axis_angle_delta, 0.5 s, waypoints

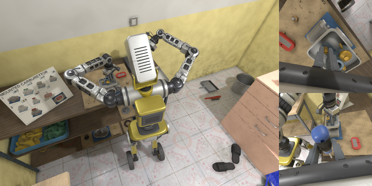R 416 -86 353, -23 80 -55, 96 27 -1, 32. L 391 188 174, 0 -1 -100, -65 76 -1, 11. Base. Camera -554 189 1057, 63 -16 -76, -27 -96 -1

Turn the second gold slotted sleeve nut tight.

right position: 0.0 0.0 0.0; gripper: 2.3
left position: 0.0 -0.1 0.1; rotation: 0.00 0.00 -1.00 68.0; gripper: 0.0
base: 0.0 0.0 0.0
